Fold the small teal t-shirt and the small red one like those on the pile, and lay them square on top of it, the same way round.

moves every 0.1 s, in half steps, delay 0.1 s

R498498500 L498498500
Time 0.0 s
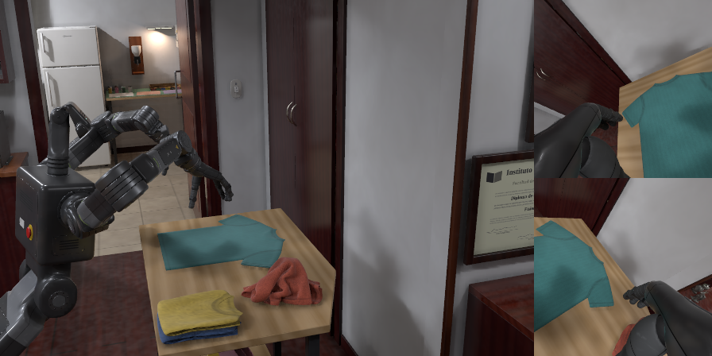C517 R453643654500600500580500560096t515488623i521606624m504606625r487607622l472604602e412600563 L419639729500600500420500440096t515512623i521394624m504394625r487393622l472396602e345607771

B501502495
B505509483
R496496503 B510517466
L495500507 B514525451
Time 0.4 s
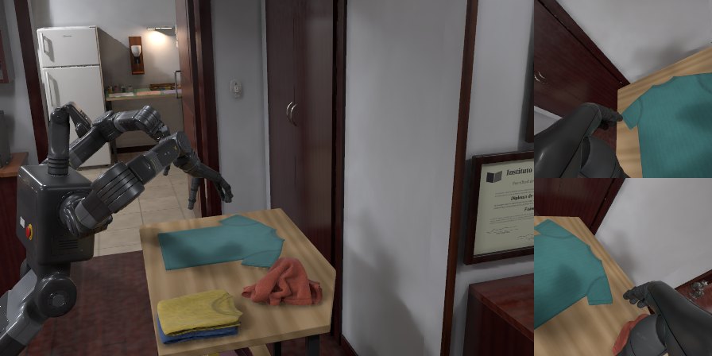C517 R452643650499600501583500556096t515488623i521606624m504606625r487607622l472604602e407600563 L423638727500600500417500444096t515512623i521394624m504394625r487393622l472396602e351607774

R497498508 B517530441
B520533434
L500498500 B520533433
B518531437
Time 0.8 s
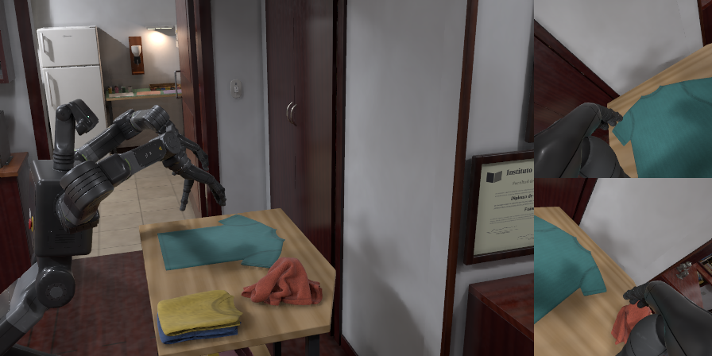C517 R447643644500600500592500539096t515488623i521606624m504606625r487607622l472604602e387600565 L433639725500600500408500461096t515512623i521394624m504394625r487393622l472396602e372607783

B516526446
B512520458
B507512474
hold
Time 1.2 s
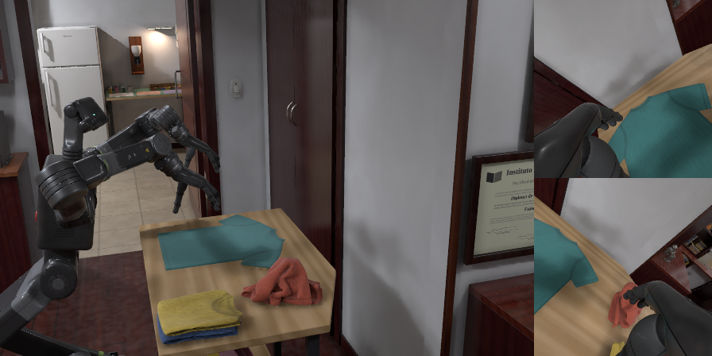C517 R444643639500600500596500527096t515488623i521606624m504606625r487607622l472604602e373600568 L440639721500600500404500473096t515512623i521394624m504394625r487393622l472396602e387607786

hold
hold
hold
hold
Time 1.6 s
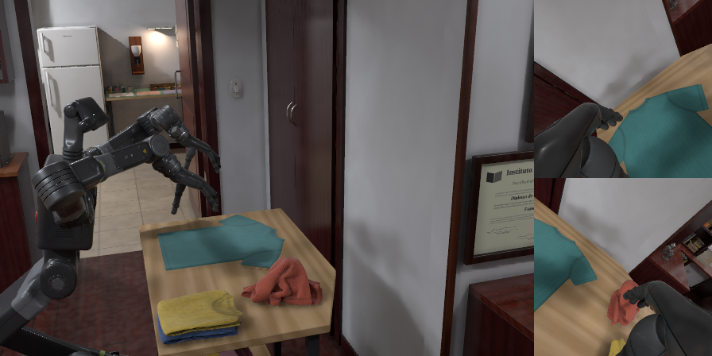C517 R444643637500600500596500526096t515488623i521606624m504606625r487607622l472604602e373600568 L440639719500600500404500473096t515512623i521394624m504394625r487393622l472396602e387607785

hold
hold
hold
hold
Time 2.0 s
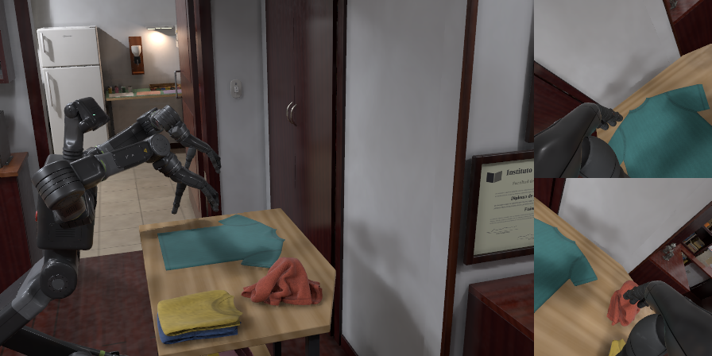C517 R444643638500600500596500527096t515488623i521606624m504606625r487607622l472604602e373600568 L440639720500600500404500473096t515512623i521394624m504394625r487393622l472396602e387607786

R498496500
R503494494502500500500
R508492483504500500500
R516492468506502499500e494528483 L498498502
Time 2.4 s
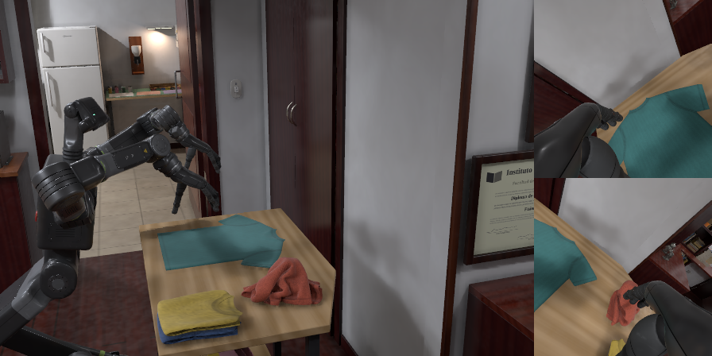C517 R445642636499600502596500526096t515488623i521606624m504606625r487607622l472604602e373602567 L440639720500600500404500473096t515512623i521394624m504394625r487393622l472396602e387607786

R521492456508502499500e492538479
R527494447510500501500e497550475
R530500437512498501500e499566472
R535510432514496502500e503576472
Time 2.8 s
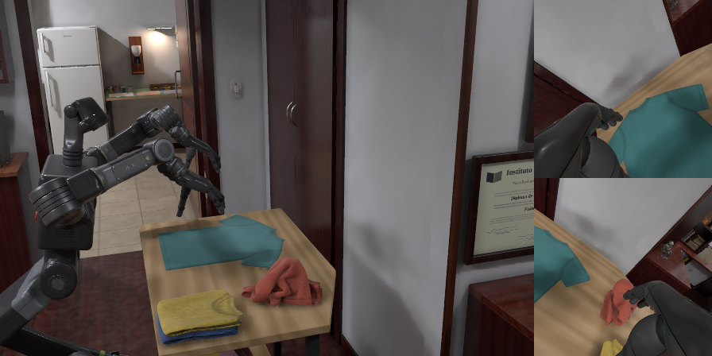C517 R451642625499600509596499526096t515488623i521606624m504606625r487607622l472604602e372613562 L440639720500600500404500473096t515512623i521394624m504394625r487393622l472396602e387607786

R537522432516492504500e513582477
R540536436517488506500e520590482
R543550447518482504500e533594492
R547564465518476504500e544598499
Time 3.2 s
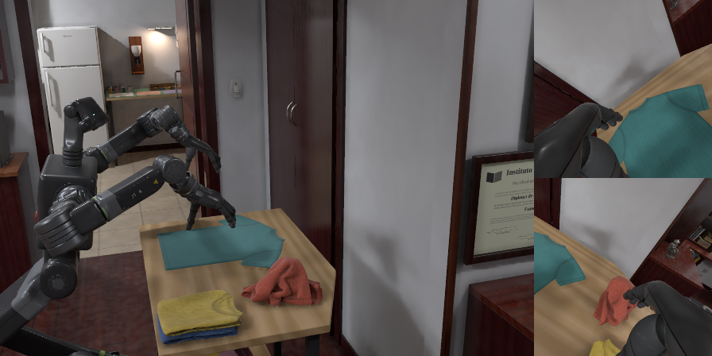C517 R460649612494597522594498534096t515488623i521606624m504606625r487607622l472604602e376631558 L440639720500600500404500473096t515512623i521394624m504394625r487393622l472396602e387607786

R550574486518468504500e561602513
R553582511516462502500e571594527
R556582537512456499500e582580540
R555578561510452497500e590566553
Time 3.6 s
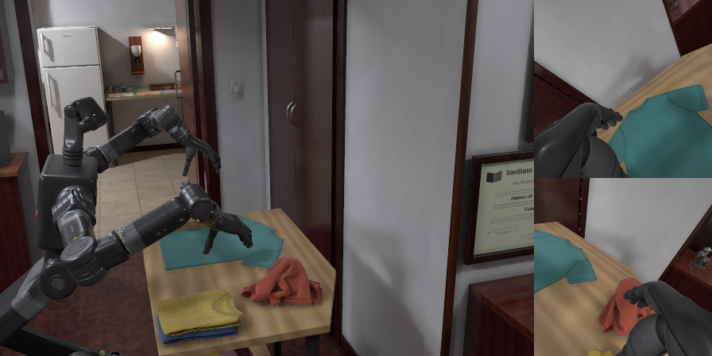C517 R471666614485594531582495558096t515488623i521606624m504606625r487607622l472604602e391651563 L440639720500600500404500473096t515512623i521394624m504394625r487393622l472396602e387607786

R554568583507446495500e597552566
R550556601503444490500e597534576
R547544612502442486500e597516584
R540528616498442484500e590500590
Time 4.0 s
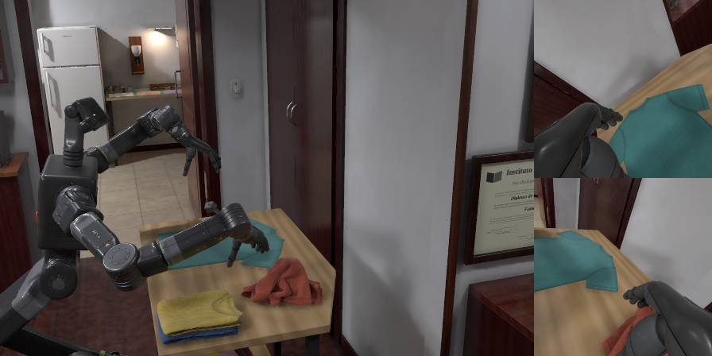C517 R482679634477594527552488585096t515488623i521606624m504606625r487607622l472604602e411659579 L440639720500600500404500473096t515512623i521394624m504394625r487393622l472396602e387607786

R532514615496442481500e583486593
R527502612494446479500e573474594
R522492603492450479500e564462590
R517484591491454479500e552458585
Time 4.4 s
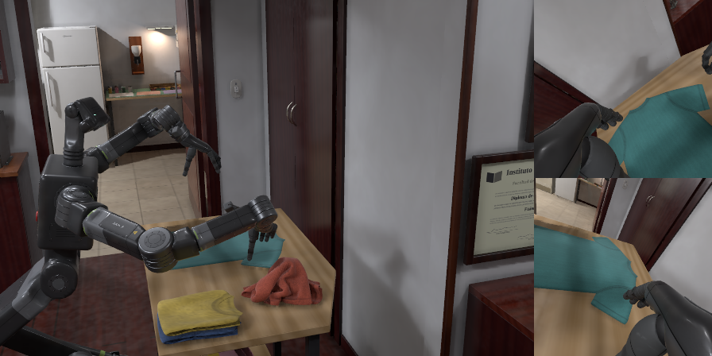C517 R488681656482597515513488598096t515488623i521606624m504606625r487607622l472604602e427653599 L440639720500600500404500473096t515512623i521394624m504394625r487393622l472396602e387607786

R515478578489458478500e541456580
R512474566489464478500e531456572
R507472555490468481500e523458561
R505476543492476485500e516466550
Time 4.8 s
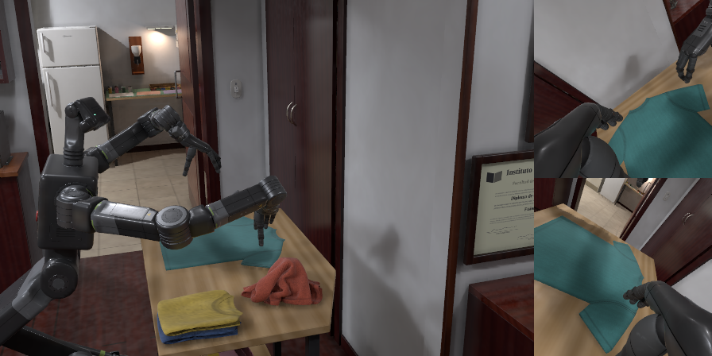C517 R491677670494600504484495599096t515488623i521606624m504606625r487607622l472604602e433644613 L440639720500600500404500473096t515512623i521394624m504394625r487393622l472396602e387607786

R504480531493482489500e511472542
R502482520495488491500
R499490512
R498494504500498498500
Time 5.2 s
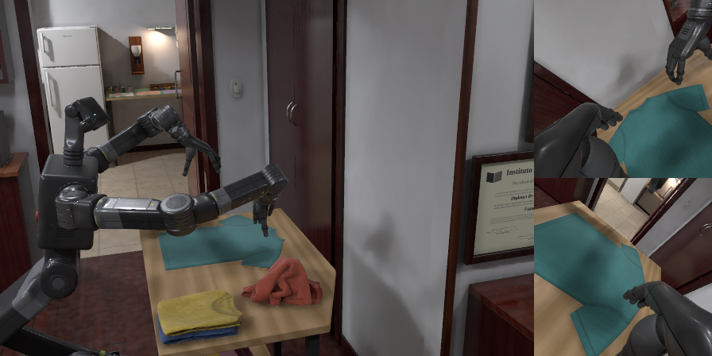C517 R492674675500600500474500597096t515488623i521606624m504606625r487607622l472604602e435640619 L440639720500600500404500473096t515512623i521394624m504394625r487393622l472396602e387607786

hold
hold
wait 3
R494496503
hold
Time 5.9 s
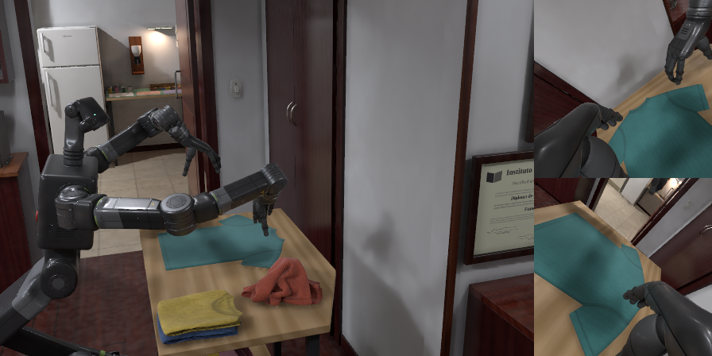C517 R492674675500600500474500596096t515488623i521606624m504606625r487607622l472604602e435640619 L440639720500600500404500473096t515512623i521394624m504394625r487393622l472396602e387607786

R496496502
hold
hold
L496500500500502500500m500501500r500501500
R498502502t500506501i500494501m500494500r500494500l500496502 L489512489500514500500t500494501i500506501m500506500r500506500l500504502
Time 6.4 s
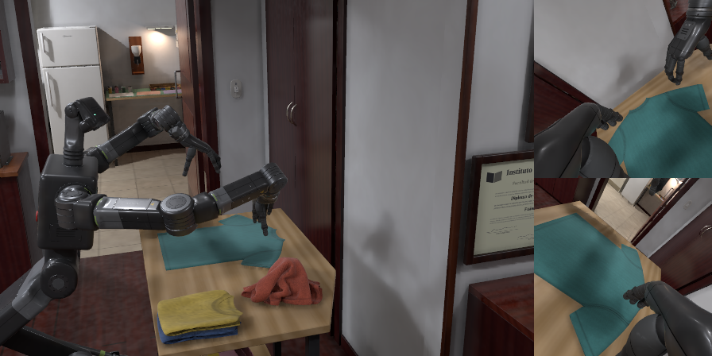C517 R492673675500600500474500596096t515488623i521606624m504606625r487607622l472604602e435640619 L440639720500600500404500473096t515512623i521394624m504394625r487393622l472396602e387607786

R496508502t500511501i500489501m500488500r500488500l500491504 L483526476500528500500t500489501i500511501m500512500r500512500l500509504
R496514502t500511501i500488501m500488500r500488500 L480534469500534500500t500488501i500512501m500512500r500512500
R498512500t500512500i500488500m500488500r500488500 L478536467498536500500t500487500i500512500m500512500r500512500l500504502
R498510500t500512500i500489500m500488500r500488500l501495503 L478536467498536500500t500488500i500511500m500512500r500512500l501506503
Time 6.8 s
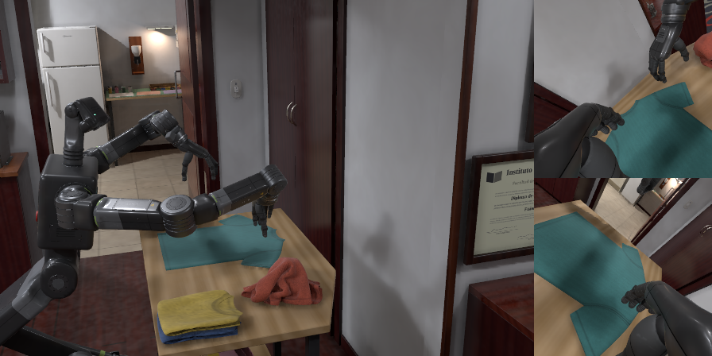C517 R492676675500600500474500597079t515499624i521593626m504594625r488594622l472596606e435642618 L437645715500600500400500493079t515500624i521407626m504406625r488406622l472404606e388612787

R498510502t500512500i500489500m500488500r500488500l501490503 L480534467500534500500t500488500i500511500m500512500r500512500l501510503
R496512502t500512500i500489500m500488500r500488500l501488503 L480534467500534500500t500488500i500511500m500512500r500512500l500515502
R496512502t500504500i500499500m500499500r500495500l500490501 L478534467500536500500t500495500i500502500m500501500r500505500l500509501
R498512500t501517498i500492499m500496499r500496500l500492500 L478536469498536500500t501483498i500508499m500503499r500504500l500507500
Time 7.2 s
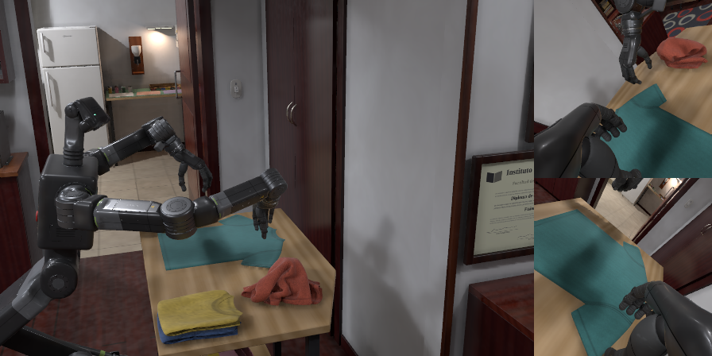C517 R492679675500600500474500596050t515514624i521579626m504579625r488579622l473585609e435643618 L434652708500600500402500518049t515485624i521421626m504421625r488421622l473418609e390618788

R498512500t500501500i500496500m500496500r500497500l500498500 L480534469498534500500t500499500i500504500m500504500r500503500l500502500e506524503
R498512502t500501500l500497500 L480536467498534500500t500497500m500503500l500503500
R496510502t500506499i500496500m500498500 L478534467500536500500t501485496i500510498m500507499
R496512502t500499500i500500499m500499500 L478536467500536500500t500502500i500499500m500501500
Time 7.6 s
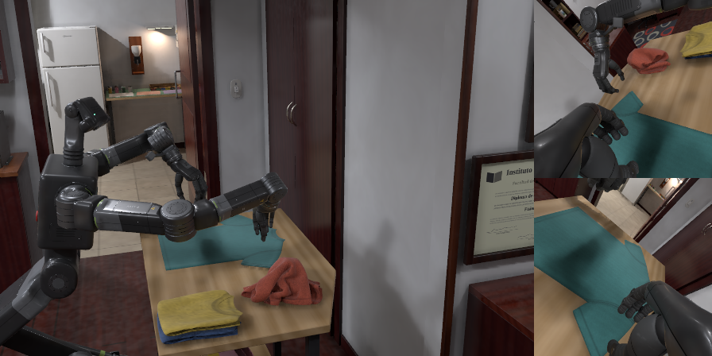C517 R492682675500600500474500596042t515519624i521575626m504576625r488576622l473579609e435645618 L430660701500600500409500542040t515479624i521425625m504424625r488424622l472421609e392624788

R498512500t500498500i500501500 L480534469498534500500i500497500
R498512500498498500500 L480534469498534500500
R498510502 L480534469500534500500
R498512502 L478534467500536500500
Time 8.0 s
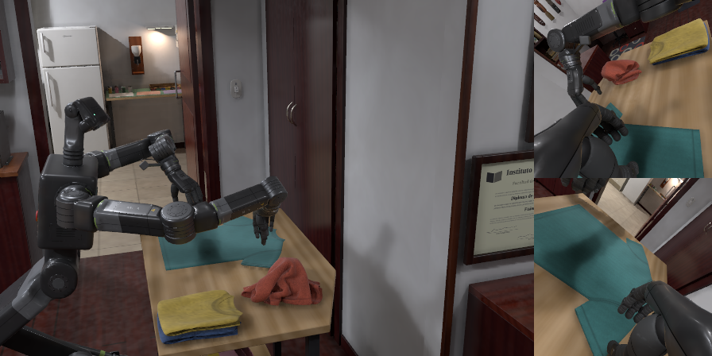C517 R492685675500600500473500596041t515519624i521575625m504575625r488576622l473578609e435646618 L426668694500600500423500564041t515481624i521425625m504425625r488424622l472422609e394630787

R498512502 L478534467498536500500
R496512502 L480536469498534500500
R496512502 L480536469500534500500
R498512500 L480534469500536500500
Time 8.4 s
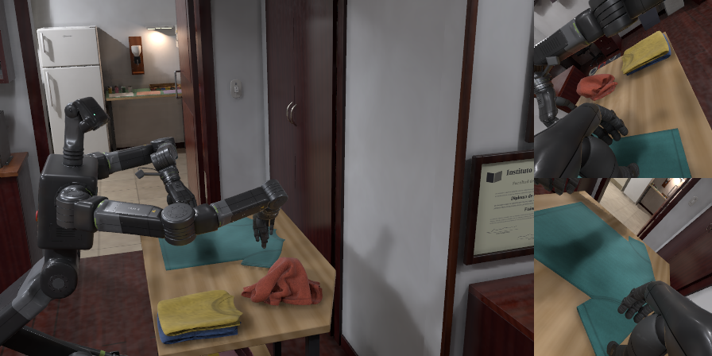C517 R492688675500600499473500596042t515518624i521575626m504575625r488576622l473578609e434648618 L422676687500600500442500581042t515481624i521425625m504425625r488424622l472422609e397637784

R498512500 L482534470500534500500
R498514502 L483538472498530500500e510526483
R498516502e500504502 L487538478498524500500
R496518502 L488540482500518500500
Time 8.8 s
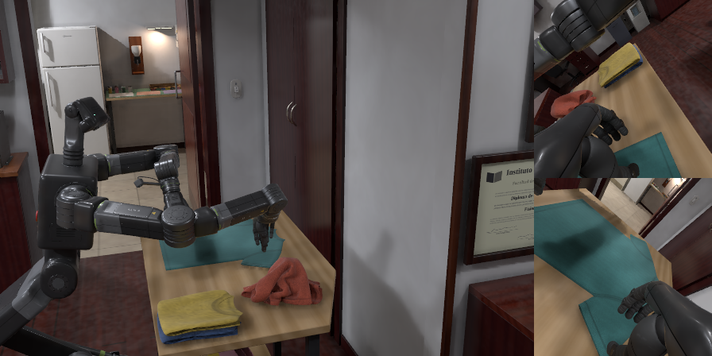C517 R492691675500600500473500596042t515518624i521575626m504575625r488576622l473578609e434649618 L419684680500600500462500593042t515481624i521425625m504425625r488424622l472422609e399642780

R498516502 L492540485500510500500
R496520502 L494544487500506500500
R498522502 L495542489500506498500
R498522502 L495542489500508500500
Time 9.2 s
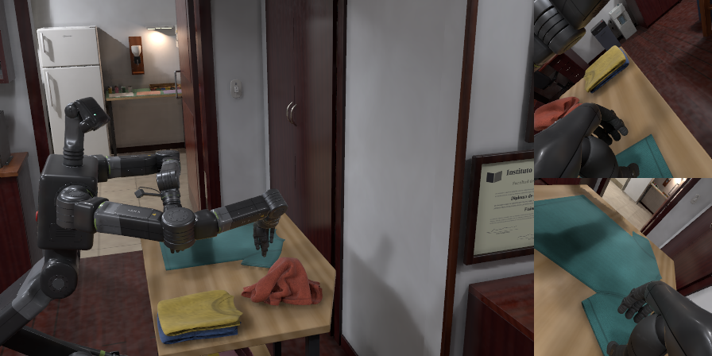C517 R492696675500600499473500596042t515518624i521575626m504575625r488576622l473578609e434651618 L418693677500600500470500595042t515481624i521425625m504425625r488424622l472422609e400648777

R498520500 L497540490498506500500
R496510500 L497526494498504500500
R496502502
hold
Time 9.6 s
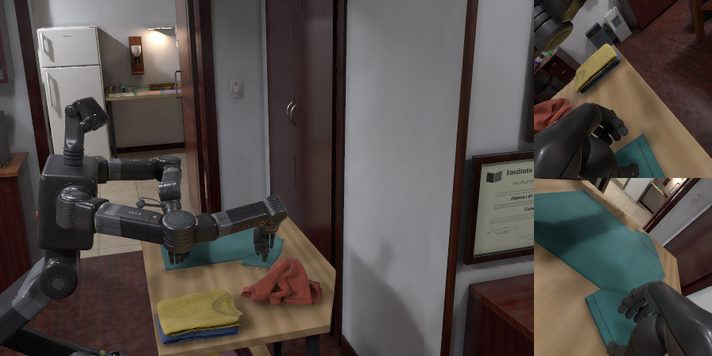C517 R492700675500600500473500596042t515518624i521575626m504575625r488576622l473578609e434653618 L418700675500600500474500596042t515481624i521425625m504425625r488424622l472422609e400652776

hold
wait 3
L498496504
hold
hold
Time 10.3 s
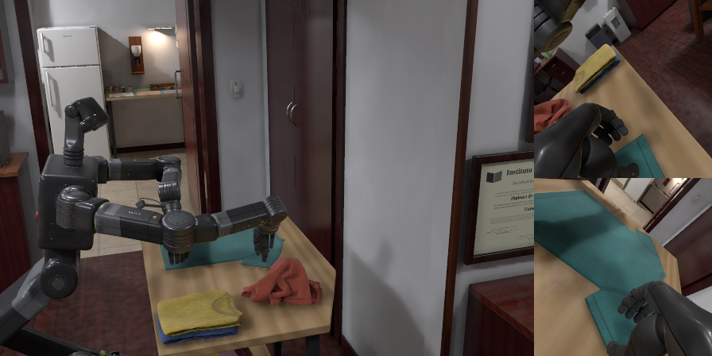C517 R492700675500600500473500596042t515518624i521575626m504575625r488576622l473578609e434653618 L418699675500600500474500596042t515481624i521425625m504425625r488424622l472422609e400652776

hold
R498502502 L496502502
R498508502 L496508502
R498510502 L496510502
R498510502 L498510502
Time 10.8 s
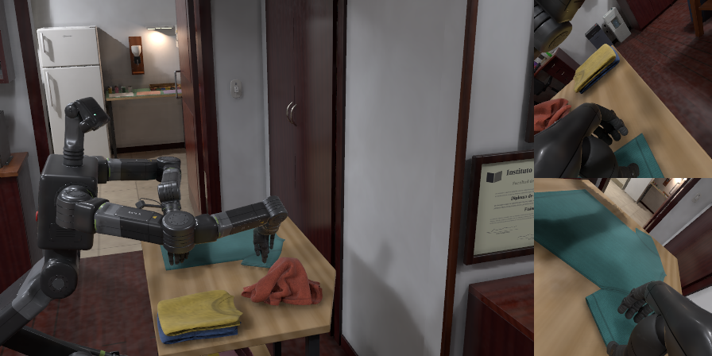C517 R492701675500600499473500596042t515518624i521575626m504575625r488576622l473578609e434654618 L417701675500600500474500596042t515481624i521425625m504425625r488424622l472422609e400653776

R496510502 L496510502
R496510502 L496512502
R498510502 L496510502
R498508504 L498510502
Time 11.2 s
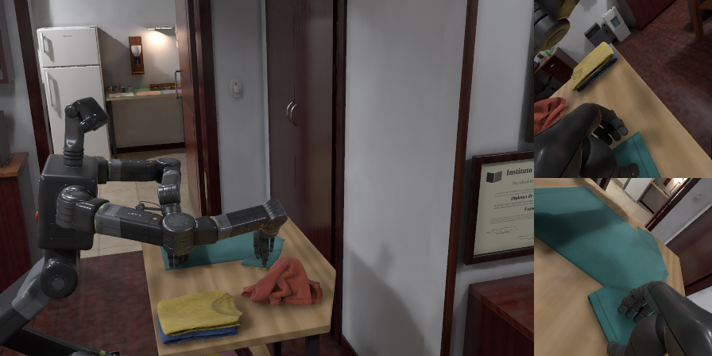C517 R492704675500600499473500596042t515518624i521575626m504575625r488576622l473578609e434655619 L417703675500600500474500596042t515481624i521425625m504425625r488424622l472422609e399655776

R498504504
hold
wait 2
R496500500 L498500500
L498502500
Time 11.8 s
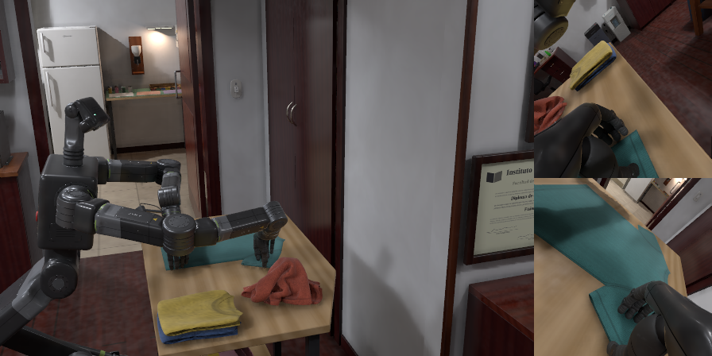C517 R492705675500600500473500596042t515518624i521575626m504575625r488576622l473578609e434655619 L417705675500600500474500596042t515481624i521425625m504425625r488424622l472422609e399655776

R498502502 L498504500
R498502502 L498504502
hold
R498502500
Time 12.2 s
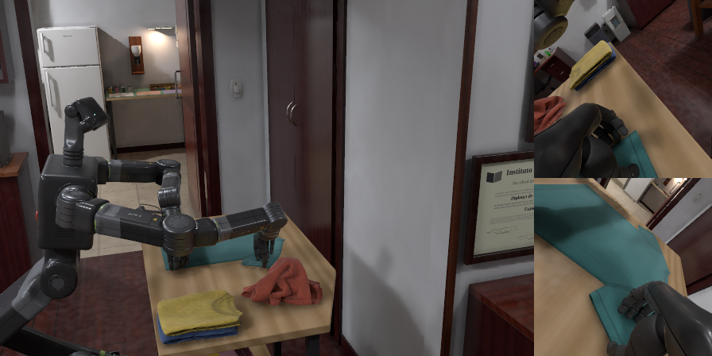C517 R492705676500600500473500596041t515518624i521575625m504575625r488576622l473578609e434656619 L417705675500600500474500596042t515482624i521425625m504425625r488424622l472422609e399656776

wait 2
R498502502t500504500i500495500m500496500r500495500l500496500 L498502504t500495500i500504500m500505500r500505500l500504500
R498502504 L497502506
R495502505t500504500i500495500m500496500r500495500l500496500 L497502506i500504500m500505500r500505500l500504500
R495502505t500503500i500495500m500496500r500495500l500496500 L497502506t500496500i500504500m500505500r500505500l500504500
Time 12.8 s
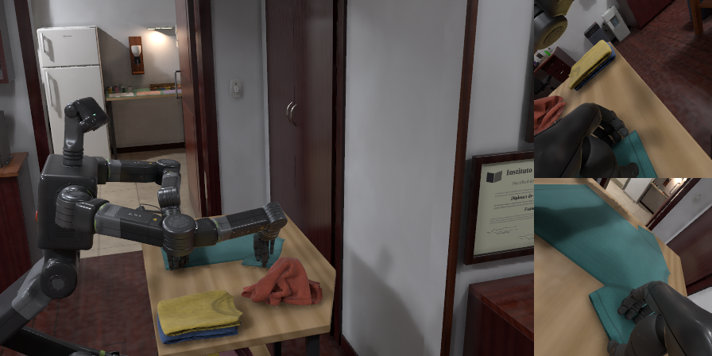C517 R492705676500600500473500596035t515522624i521571625m504571625r488571622l473574609e434656619 L417705676500600500474500596036t515479624i521428625m504429625r488429622l472426609e399656777

R498502504t500503500i500495500m500496500r500495500l500495500 L497502506t500496500i500504500m500505500r500505500l500505500
R498502504t500503500i500495500m500496500r500495500l500495500 L497502506i500504500m500505500r500505500l500505500
R496502503t500503501i500494500m500496501r500495500l500495500 L497502506t500496500i500504500m500505500r500505500l500505500
R496502503t500504501i500494500m500496501r500495500l500495500 L497502506t500496500i500504500m500505500r500505500l500505500
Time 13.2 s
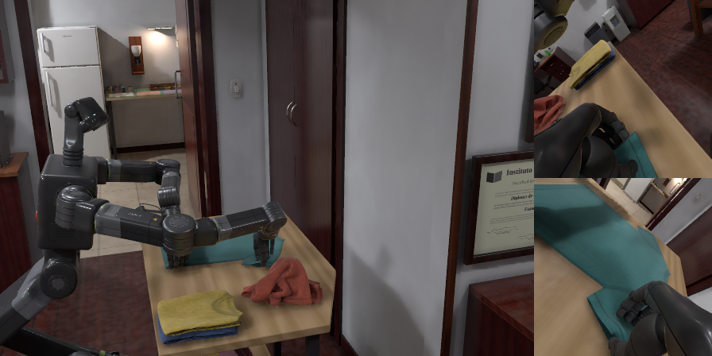C517 R492705677500600500473500596027t515525624i521566626m504567625r488565622l472569609e434656620 L417705677500600500474500596027t515476624i521433625m504435625r488435622l472431609e399656777

R498504504t500504500i500494500m500495500r500495500l500495500 L495502505t500496500i500504500m500505500r500505500l500505500
R498504504t500506500i500494500m500495500r500494500l500495500 L495502505t500496500i500504500m500505500r500505500l500506500
R496504503t499506500i500493500m500495500r500494500l500495500 L497504506t500496500i500504500m500505500r500505500l500506500
R496504502t499506500i500493500m500495500r500494500l500494500 L497504506t500496500i500504500m500505500r500505500l500506500
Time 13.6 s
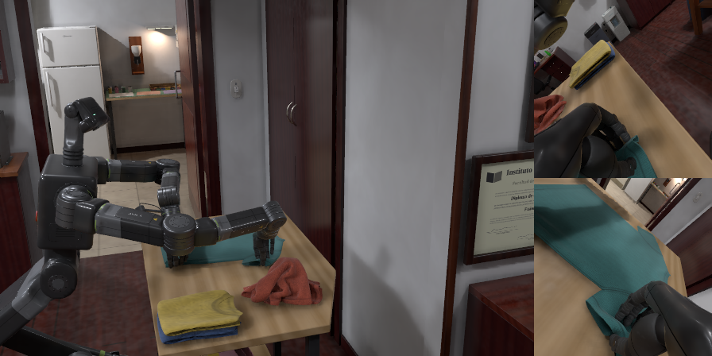C517 R491705678500600500473500596015t516530625i521560626m504561625r488558622l472562609e434656620 L416705678500600500474500596018t515472624i521438625m504441625r488441622l472438609e398656778

R498504502t500506499i500493499m500495500r500494500l500494500 L497502506t500495500i500504500m500505500r500506500l500506500
R498504502t500507499i500492499m500495500r500494500l500494500 L497502508t500495500i500505500m500505500r500506500l500506500
R498504504i500493499m500495500r500494500l500494500 Lt500495500i500505500m500505500r500506500l501506500
Rt500504500i500494498m500495500r500495499l501494500 L497504506t500495500i500505500m500506500r500506500l501506500
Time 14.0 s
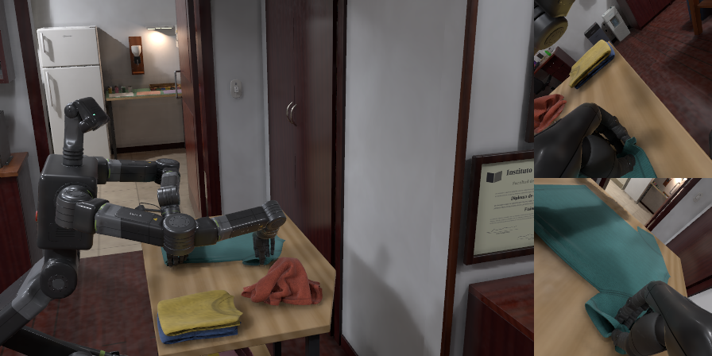C517 R491705679500600500473500596002t515537624i521552626m504554625r488551622l472555610e434656620 L416705679500600500474500596007t515467624i521443625m504447626r488448622l472446610e398656779

R496504502t500505500m500495500l501495500 Lt500495500i500505500m500506500
Rt500506500i500496499m500495500 Lt500494500i500506500
Rt500504499i500499500m500499500 Lt500498500i500506499r500501499
Rt502519493i498490497m500496498 Lt500495499
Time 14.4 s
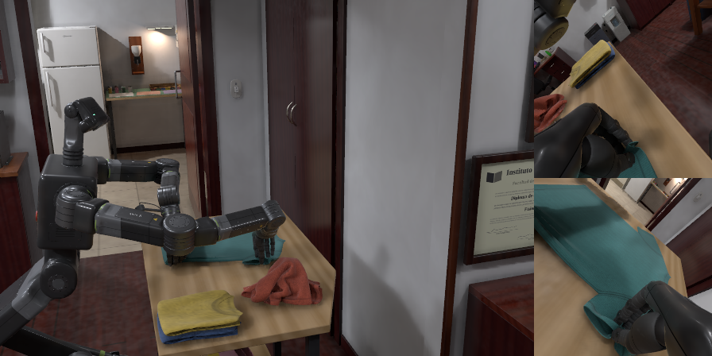C517 R491705680500600500473500596000t515537626i522551626m504550626r487547621l473549610e434656620 L416705679500600499474501596002t515466625i521447626m504451627r487453622l473451610e398656780

Rt504534484i497482492m501491495 Lt502480493i499511496m501507496
Rt506543476i497476488m501488494 Lt504465485i498518492m501511494
Lt506456477i497523488m501514492
hold
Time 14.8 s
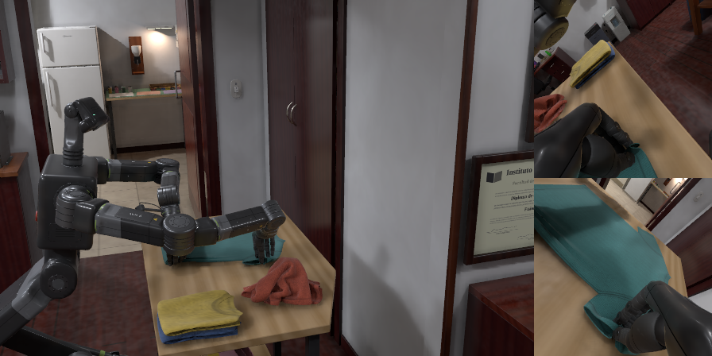C517 R491705680500600500473500596000t514539625i522549625m505549625r487547621l473549610e434656620 L416705679500600500474500596000t515465625i521448626m503451626r487453621l473451610e397656780

Lt506457477
hold
hold
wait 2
R498482504498500498500 L496494503496500500500
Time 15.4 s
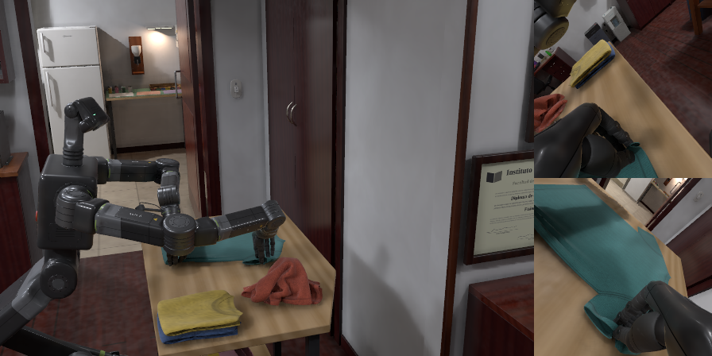C517 R491705680500600500473500596000t514540625i522550625m504549625r487547621l473549610e434656620 L416705679500600500474501596000t516464625i522448626m505451627r487453621l473451610e397656780

R495460509495500495500e504474497 L495484507492500499500
R494448517493500495500 L495480509490500497500
R491448523493500495500m501488493 L495480509490500497500
R489454527495500495500 L493482509488500497500e487498523
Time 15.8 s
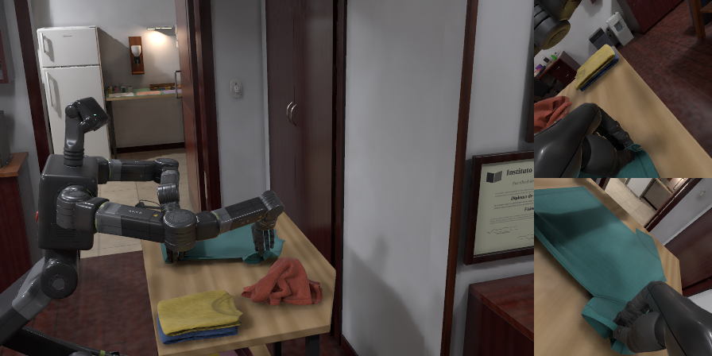C517 R490697682503600495473505596000t514540625i522550625m504549625r487547621l473549610e435651620 L416702680502600494474507596000t516462625i522448626m505450627r487453621l473451610e395656784

R491456527495500495500 L494484513488500497500
R490460531493498495500m503489494 L494484513490500497500
R490462535493498495500t507541477 L496484516490500499500
R487464537495500495500 L494484515490500499500
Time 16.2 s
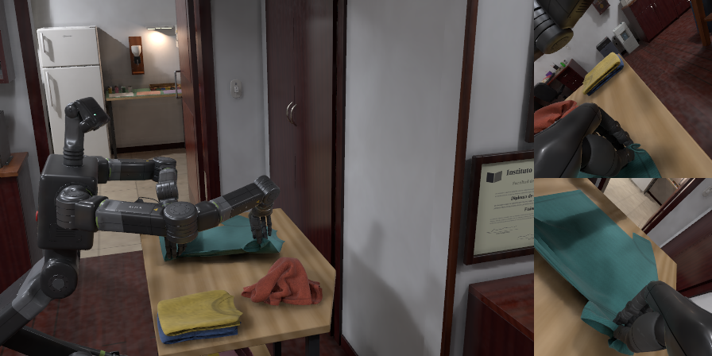C517 R489689688507599491472511595000t513541624i522550625m502548625r487547621l473549610e436646623 L415699682504599486474514595000t516462625i522448626m505450627r487453621l473451610e392656789

R487466539495500495500 L494488515490500497500
R487470543493500495500 L494488515490500497500
R486474545493498495500 L492490517490500499500
R486478547495500495500e504478535 L494490519488500499500
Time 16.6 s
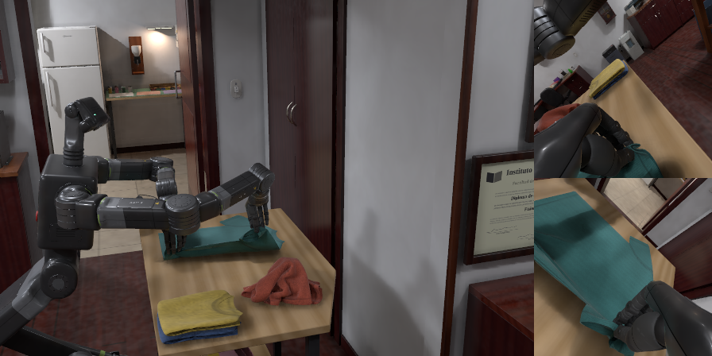C517 R486683697510599486472516595000t513541625i522550626m502548625r487547621l473549610e436642629 L414696686506598479474522594000t516462625i522448626m505450627r487453621l473451610e388657794

R487482543495500495500 L494492517490500497500
R490488529 L495494511494500497500
hold
R498498500
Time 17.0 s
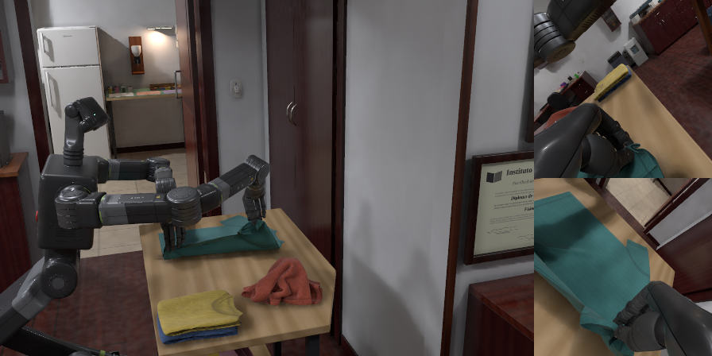C517 R485681703512598484473519594000t513541624i522550626m502548625r487547621l473549610e437640633 L413695688507596475475526593000t516461625i522448626m505450627r487453621l473451610e384659798

hold
hold
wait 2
L498500498
hold
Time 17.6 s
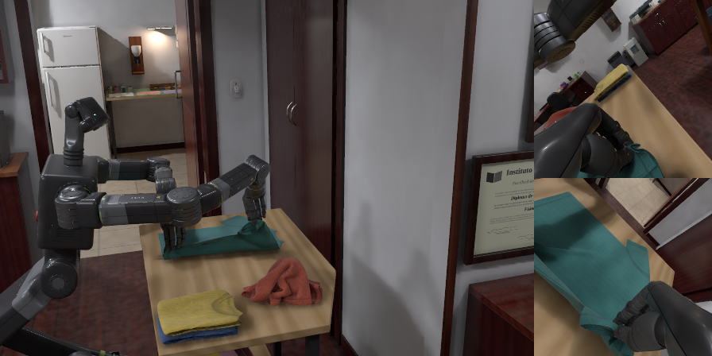C517 R485680703512598484473519594000t513541624i522550626m502548625r487547621l473549610e437640633 L413695688507596475475526593000t516461625i522448626m505450627r487453621l473451610e385659798

hold
hold
R492496519496500498500 L495496507494500499500
R487494539495500495500 L494496515490500499500
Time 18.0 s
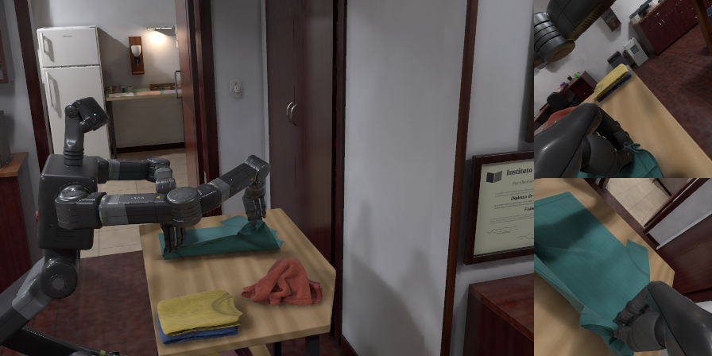C517 R484681704512598483473520594000t513541624i522550626m502548625r487547621l473549610e437639634 L413695688507596473475528593000t516461625i522448626m505450627r487453621l473451610e384659798

R484494550493498493500 L493496521490500497500
R486496551493498495500 L494498519490500497500
R486502549495500495500 L494500517490500497500
R486508547495500495500i496476487 L494500517490500497500
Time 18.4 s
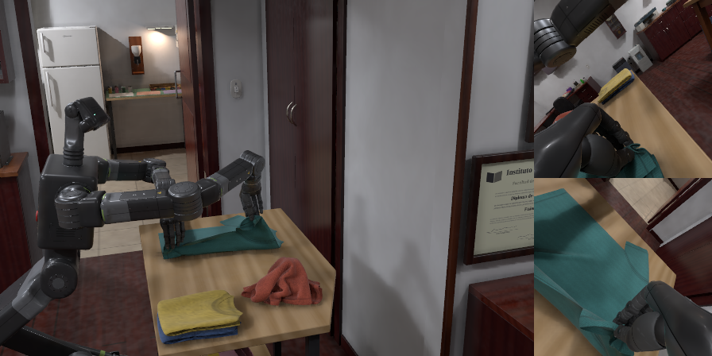C517 R482680714516596478473525593000t513541624i522550626m502548625r487547621l473549610e436638643 L413695692509594467475535591000t516461625i522448626m505450627r487453621l473451610e378661803

R487512543493500493500 L492502517490500497500
R487516543493498493500 L494504515490500499500
R487518541495498495500 L494506515488500499500
R487524539495500495500 L494506513488500497500
